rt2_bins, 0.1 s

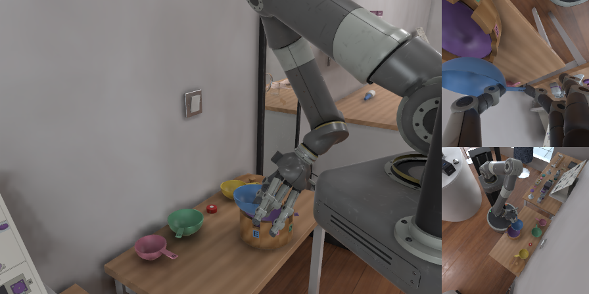R 463 83 183, 21 58 -79, -93 37 3, 36, tips 0 -31 175, 30 95 176, 0 28 178, -30 106 172. Base. Camera -271 518 678, 86 -37 -35, -40 -92 -2

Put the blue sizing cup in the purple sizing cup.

0 134 123 127 126 128 114 220 128 128 128 128 128 128 128 128 128 128 128 128 128 128 128
